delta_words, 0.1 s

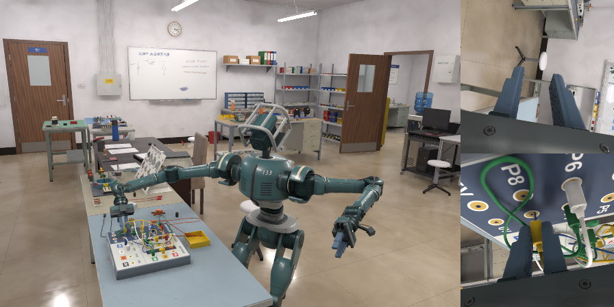R -500 766 1555, 28 76 -59, 90 0 43, 12. L 398 613 1115, -52 36 -77, -41 -90 -14, 30. Base. Camera 846, 1 23 97, 100 -2 0

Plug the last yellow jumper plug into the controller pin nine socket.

R left 1 near 6 tipaway 0 close 12 L right 0 B500500500
